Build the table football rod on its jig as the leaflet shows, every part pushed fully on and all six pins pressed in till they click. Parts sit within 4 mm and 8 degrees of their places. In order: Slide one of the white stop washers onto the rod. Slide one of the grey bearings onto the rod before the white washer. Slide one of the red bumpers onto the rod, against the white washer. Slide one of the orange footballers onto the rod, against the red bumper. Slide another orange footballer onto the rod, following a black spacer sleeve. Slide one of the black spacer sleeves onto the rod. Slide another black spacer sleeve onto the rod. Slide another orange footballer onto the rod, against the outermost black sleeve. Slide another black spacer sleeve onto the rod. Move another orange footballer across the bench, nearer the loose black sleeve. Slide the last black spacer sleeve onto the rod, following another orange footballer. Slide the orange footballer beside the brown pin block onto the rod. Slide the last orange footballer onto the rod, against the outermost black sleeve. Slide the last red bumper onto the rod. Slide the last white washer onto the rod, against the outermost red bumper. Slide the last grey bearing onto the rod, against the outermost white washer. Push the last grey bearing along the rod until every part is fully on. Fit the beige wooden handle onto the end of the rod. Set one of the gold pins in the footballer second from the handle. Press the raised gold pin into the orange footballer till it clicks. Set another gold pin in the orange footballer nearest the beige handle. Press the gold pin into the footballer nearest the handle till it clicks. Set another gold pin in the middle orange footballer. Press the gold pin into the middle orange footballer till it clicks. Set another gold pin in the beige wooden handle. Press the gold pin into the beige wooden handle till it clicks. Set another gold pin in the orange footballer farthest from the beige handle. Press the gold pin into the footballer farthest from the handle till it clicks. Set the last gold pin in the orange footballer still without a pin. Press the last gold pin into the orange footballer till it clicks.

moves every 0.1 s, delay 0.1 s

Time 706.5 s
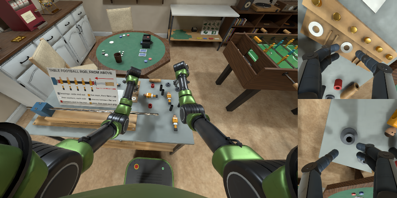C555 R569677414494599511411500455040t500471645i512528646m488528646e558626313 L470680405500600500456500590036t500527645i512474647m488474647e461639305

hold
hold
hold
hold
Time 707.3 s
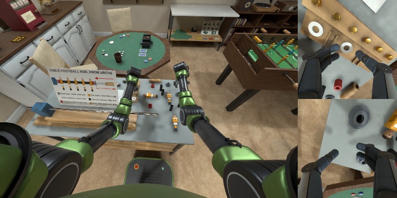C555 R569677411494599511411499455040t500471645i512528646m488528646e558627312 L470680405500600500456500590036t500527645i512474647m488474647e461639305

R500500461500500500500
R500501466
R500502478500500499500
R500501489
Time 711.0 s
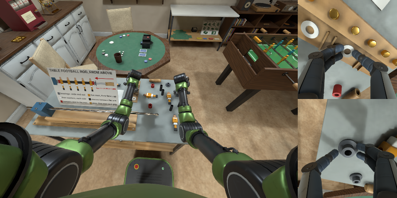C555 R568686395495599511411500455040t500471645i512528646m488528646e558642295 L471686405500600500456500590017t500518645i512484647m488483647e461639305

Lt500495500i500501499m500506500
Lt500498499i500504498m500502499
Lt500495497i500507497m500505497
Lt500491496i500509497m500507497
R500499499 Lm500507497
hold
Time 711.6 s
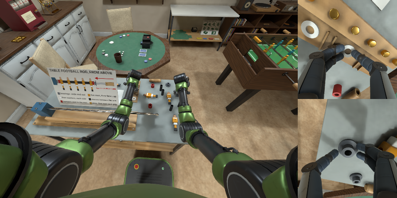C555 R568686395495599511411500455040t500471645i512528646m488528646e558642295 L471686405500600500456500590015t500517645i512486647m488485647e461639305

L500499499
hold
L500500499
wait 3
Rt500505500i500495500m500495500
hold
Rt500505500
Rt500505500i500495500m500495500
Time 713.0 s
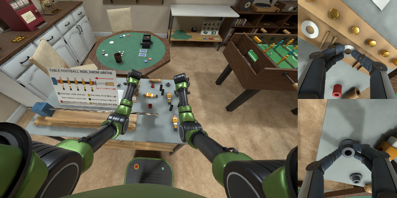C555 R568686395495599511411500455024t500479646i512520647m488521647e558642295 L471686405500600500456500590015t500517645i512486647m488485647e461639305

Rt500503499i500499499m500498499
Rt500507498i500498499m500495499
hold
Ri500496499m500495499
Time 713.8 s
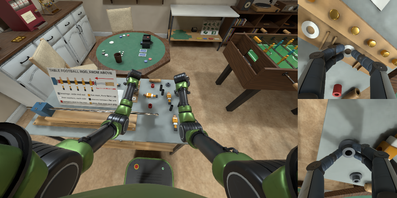C555 R568685395495599511411500455022t500481645i512519647m488521647e558642295 L471685405500600500456500590015t500517645i512486647m488485647e461639305

R484464502501506518500t500506498m500494498 L501476494499502508500
R469458504502511530500 L502469484496506522500
R454457505502514540500t500507498m500493498 L503467473493509535500
R443459506501516545500t500508498i500494499 L504472464492511542500
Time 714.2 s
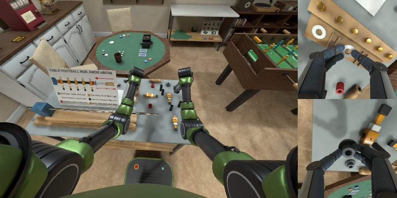C555 R562673396473595514409480462022t500481645i512519646m488521647e560640298 L471678402487599498459497591015t500517645i512486647m488485647e463638305

R439463507500515546500t500508497 L504480459492511543500
R438468506499514544500i500494498 L503487457492511542500
R444473505499512538500m500492498 L501492461492509537500
R454478504499510531500 L501494469494507530500
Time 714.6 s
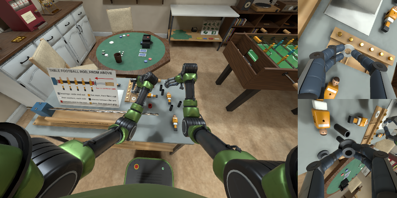C555 R540661399433571522426437477021t500481645i512519646m488521647e561638300 L471671389441581494475489596015t500517645i512486647m488485647e471641299

R468485503500507522500 L500496479496504521500
R482492501 L500498488
hold
L499500498499500501500
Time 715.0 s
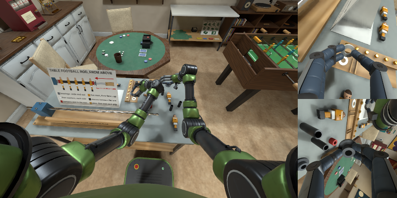C555 R530656400420553528441421483021t500481645i512518646m488521647e561639299 L471669382424565494483489598015t500517645i512486647m488485647e474643293

hold
hold
B499499500
B494494500
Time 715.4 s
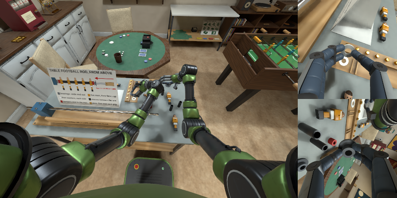C555 R529656400420553528442421483021t500481645i512518646m488521647e561639299 L471669382424564493483490598015t500517645i512486647m488485647e474643293

B485483500
B474471500
B465462500
B461457500
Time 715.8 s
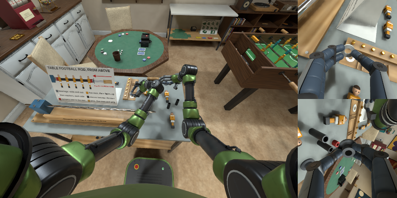C555 R530656399420553528441421483021t500481645i512518646m488521647e561639299 L471670381424565493483490598015t500517645i512486647m488485647e474643293

B460457500
B464461500
B471469500
L497501502 B482479501
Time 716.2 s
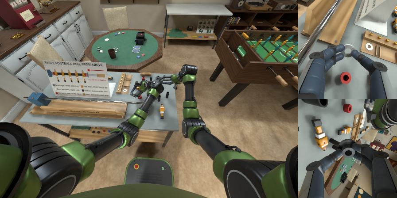C555 R529655401420552528442420483021t500481645i512518646m488521647e558639302 L470669383424564494483489598015t500517645i512486647m488485647e471644296

hold
hold
hold
hold
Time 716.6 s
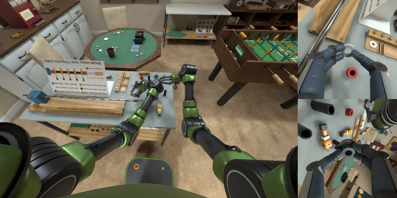C555 R529656401420553528442421483021t500481645i512518646m488521647e561639300 L470670383424564493483490598015t500517645i512486647m488485647e474643294

hold
hold
hold
hold
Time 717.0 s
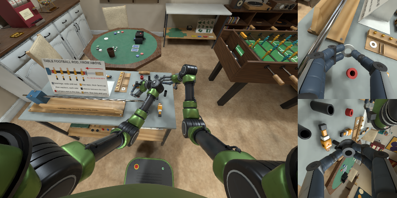C555 R529656400420553528442421483021t500481645i512518646m488521647e561639299 L471669382424564493483490598015t500517645i512486647m488485647e474643293

hold
hold
Rt500507498m500491497
hold
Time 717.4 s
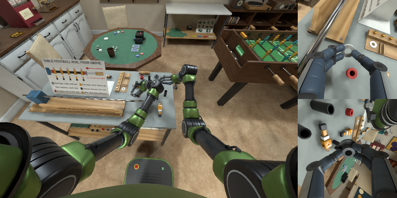C555 R530656400420553528442421483021t500481645i512518646m488521647e561639299 L471669382424564493483490598015t500517645i512486647m488485647e474643293

hold
R497500496499500502500 L500497500
R493501491497501505500 L500494501502500499500
R487502481494502510500 L501488503503500498500
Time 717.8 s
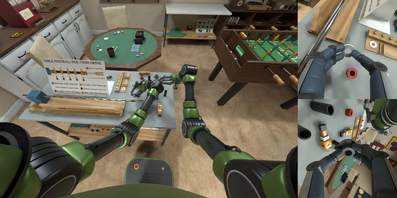C555 R529656400419552528443420483021t500481645i512518646m488520646e561639299 L471669382424564493483490598015t500517645i512486647m488485647e474643293

R481504472490502515500 L502483504505500497500
R475507461486502520500 L504478506506500497500
R469510452481503525500 L504474507507500496500
R466516446476503527500 L504475507507500496500
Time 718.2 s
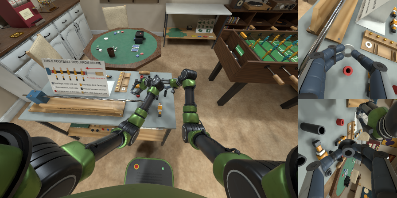C555 R522657390412540524457410495021t500481645i512518646m488520646e561643294 L472664384426567497482485597015t500517645i512486647m488485647e475643294

R465521445472503527500 L503478506506500497500
R466525448471502526500 L502486503504500498500
R468528452471502523500
R473527460474501519500 L500497500
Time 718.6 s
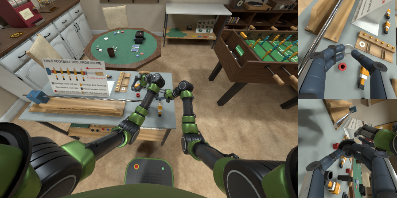C555 R511664372404519519487404526021t500481645i512518646m488520646e560650282 L473657387428570502482479596015t500517645i512486647m488485647e475642295

R480523468478500515500
R487516480485500510500
hold
R497502496
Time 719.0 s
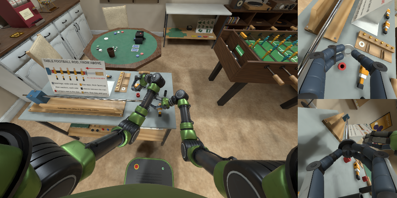C555 R504671362402507517502413549021t500481645i512518646m488520646e559653275 L473657387428570502482479596015t500517645i512486647m488485647e475642295

R499500498
R500500498500499500500
hold
R500499499
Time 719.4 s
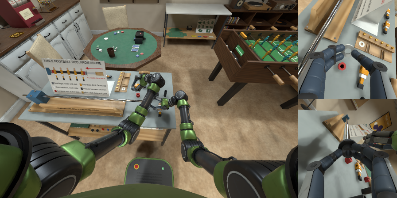C555 R504672362402506516503413550021t500481645i512518646m488520646e559653275 L473657387428570502482479596015t500517645i512486647m488485647e475642295

R498499499500500500500
R492499500500501500500
R487499500500502500500
R484499500
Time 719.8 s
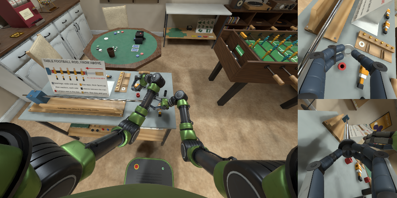C555 R503672362402506517503413550021t500481645i512518646m488520646e559653275 L473657387428570502482479596015t500517645i512486647m488485647e475642295

R484499500
R485499500
R483499500
R479499500
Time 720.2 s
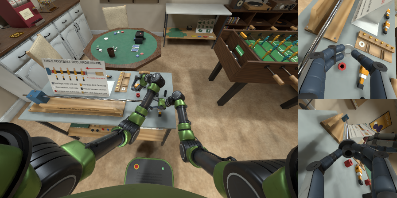C555 R498671362402506518504413550021t500481645i512518646m488520646e558653274 L473657387428570502482479596015t500517645i512486647m488485647e475642295

R476499500
R481499500
hold
hold
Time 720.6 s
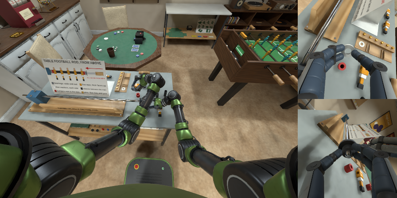C555 R491671362402506518504413550021t500481645i512518646m488520646e556653275 L473657387428570502482479596015t500517645i512486647m488485647e476642295

hold
Rt500507498i500496499
Rt500503499i500498499m500496498
Rt500499500i500501500m500501500
Rt500498500i500502500m500502500
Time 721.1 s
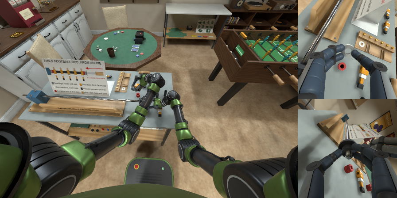C555 R491671362402506518504413550022t500480645i512519646m488521646e555653275 L473657387428570502482479596015t500517645i512486647m488485647e475642295

Rt500497500i500503500m500503500
Rt500496500i500504500m500503500
R499500499m500503500
Rt500497500i500503500m500501500
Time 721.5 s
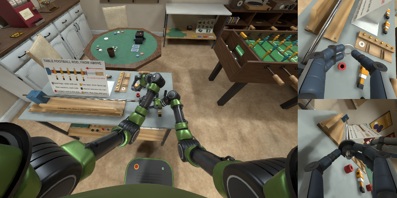C555 R491671362402506518504413550030t500476645i512522646m488524646e555653275 L473657387428570502482479596015t500517645i512486647m488485647e476642295

hold
R503499498 L497497496501500502500
R508498497 L492495492502499505500
R517498496499502500500 L484490484503499510500
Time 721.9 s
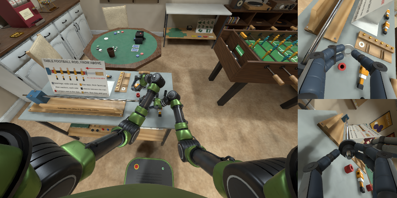C555 R491672362402506518504413550033t500474645i512524646m488525646e555653275 L473656387428569502482478596015t500517645i512486647m488485647e475642295

R527497495498504500500 L475486476504498515500
R541494496492513499500 L465481468506498522500
R556488498485525497500 L456478462508496529500
R566482502479536497500 L454478460508496537500
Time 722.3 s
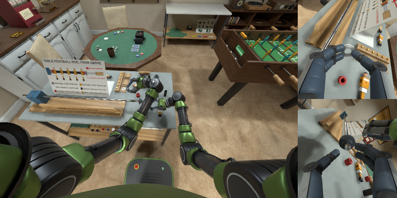C555 R501670362404508526507416554033t500474645i512524646m488525646e558654271 L464651379416555504485470594015t500517645i512486647m488485647e472646289

R569479507476541497500 L458480462507496542500
R569478510476543499500 L479490466503497543500
R568478513475544500500 L508502471499497541500
R567479514476544501500 L537515475495497534500
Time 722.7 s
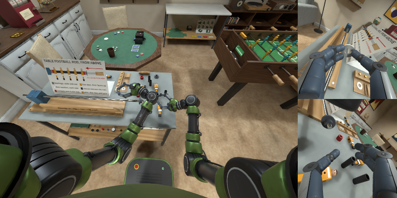C555 R525664366426524562533432565033t500474645i512524646m488525646e561658260 L452645367401512502497460592015t500517645i512486647m488485647e465654276

R567478515476544502500 L555523478493496526500
R566479514477543503500 L564525479493496517500
R562479513478541503500 L567525480493498512500
R553482511481535503500 L567525479489495505500
